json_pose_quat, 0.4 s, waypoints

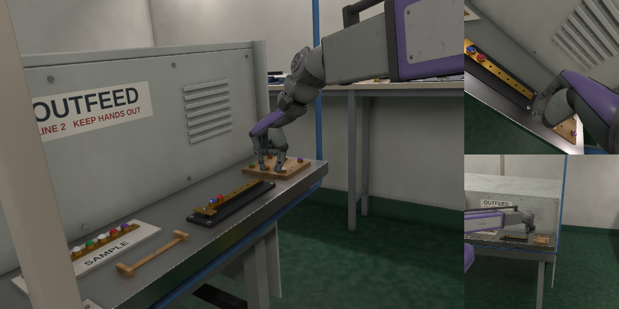R 654 -337 47, -4 0 -100, 100 -1 -4, 8, tips 15 28 122, 15 66 123, 6 37 87, -9 31 78, -18 32 70. Base. Camera 245 286 294, 61 -74 -28, -79 -61 -9
{"arm": {"position": [0.654, -0.337, 0.047], "rotation": [0.016, -0.710, -0.704, 0.013], "gripper": 0.008, "thumb": [0.015, 0.028, 0.122], "index": [0.015, 0.066, 0.123], "middle": [0.006, 0.037, 0.087], "ring": [-0.009, 0.031, 0.078], "little": [-0.018, 0.032, 0.070]}, "base": [0.000, 0.000, 0.000]}

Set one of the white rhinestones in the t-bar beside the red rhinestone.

{"arm": {"position": [0.654, -0.390, 0.041], "rotation": [0.014, -0.711, -0.703, 0.015], "little": [-0.018, 0.032, 0.071]}, "base": [0.000, 0.000, 0.001]}
